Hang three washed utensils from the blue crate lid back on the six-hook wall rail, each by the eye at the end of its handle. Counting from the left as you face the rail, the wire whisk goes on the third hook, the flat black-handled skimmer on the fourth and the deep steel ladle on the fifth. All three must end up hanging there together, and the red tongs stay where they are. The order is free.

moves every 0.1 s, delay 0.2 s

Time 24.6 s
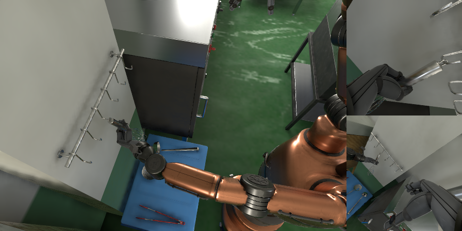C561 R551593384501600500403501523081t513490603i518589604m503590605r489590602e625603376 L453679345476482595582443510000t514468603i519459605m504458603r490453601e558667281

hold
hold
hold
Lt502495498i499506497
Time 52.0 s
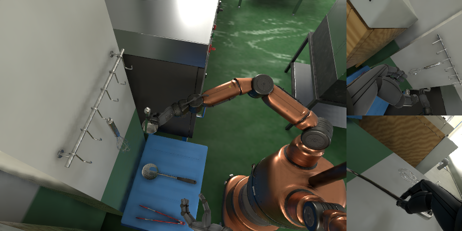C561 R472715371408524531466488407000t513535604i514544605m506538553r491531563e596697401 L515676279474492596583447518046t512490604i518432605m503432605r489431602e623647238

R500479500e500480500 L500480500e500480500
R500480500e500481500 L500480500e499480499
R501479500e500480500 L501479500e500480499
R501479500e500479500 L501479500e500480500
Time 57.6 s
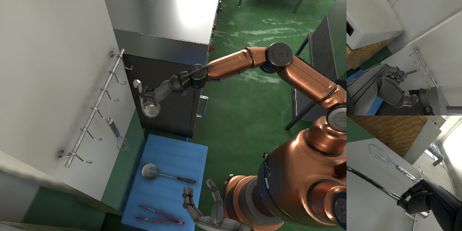C561 R470671372408524531466488407000t513536603i514546605m506538553r492528579e595654400 L515633279474492596583448518046t512490604i518432605m503432605r489431602e622603236

R485495505
R485497505e487499477
R485499505
R486500504
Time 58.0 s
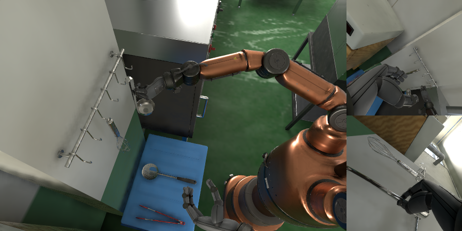C561 R463669374408524531466488407000t513536603i514546605m506538553r492528579e590654393 L515633279473492596583448518046t512490604i518432605m503432605r489431602e622603236

R489501502
R492501501
R495501500
hold
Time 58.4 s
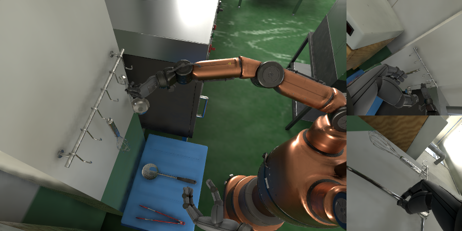C561 R457669375408524531466488407000t513536603i514546605m506538553r492528579e585656383 L515633279473492596583447518046t512490604i518432605m503432605r489431602e622603236

R500500500
hold
hold
R500502500
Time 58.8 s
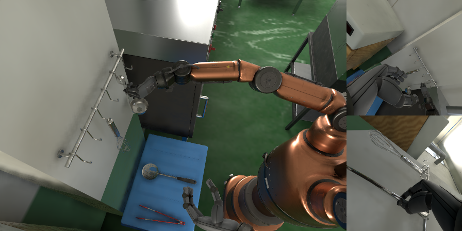C561 R456670375408524531466488407000t513536603i514546605m506538553r492528579e583659379 L515633279474492596583448518046t512490604i518432605m503432605r489431602e622603236

R500505500
R500507500e499501498
R500509500
R500509499
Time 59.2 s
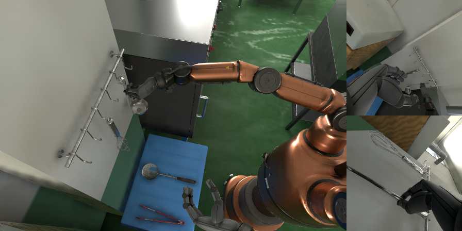C561 R456672375408524531466488407000t513536603i514546605m506538553r492528579e583660379 L515633279474492596583448518046t512490604i518432605m503432605r489431602e622603236

R500510500
R500508500
R501506500
R501505500
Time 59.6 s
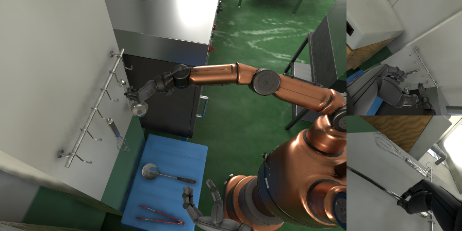C561 R456676375408524531466488407000t513536603i514546605m506538553r492528579e582661379 L515633279474492596583448518046t512490604i518432605m503432605r489431602e622603236

R501504500
hold
hold
hold
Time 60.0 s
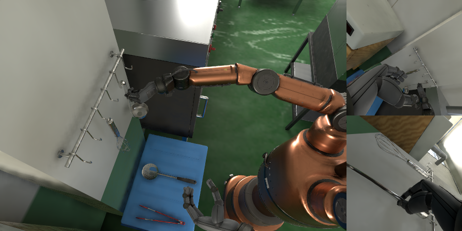C561 R456678375408524531466488407000t512537603i514546605m506538553r492528579e582662380 L515633279474492596583448518046t512490604i518432605m503432605r489431602e622603236

R500502501t503517492i503483492
R500503501t501500500i500499500
R500503500t500498500i499502500
Rt500496500i499503500
R500501500t500489500i499509499m500500502r500500493
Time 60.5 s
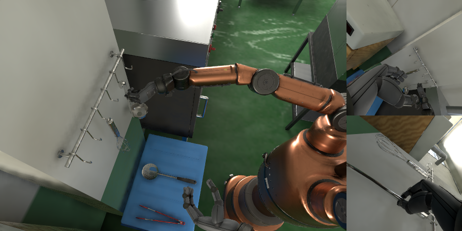C561 R456678375408524531466488407000t512536603i514547606m506538553r492528579e582663380 L515633279474492596583448518046t512490604i518432605m503432605r489431602e622603236

R501500501t500483501i499515499m500497504r500501487
R505499500499500500500m500499506r500503483
R511497498i500506500m500500505r500504486
R522495495m500501505r500502493
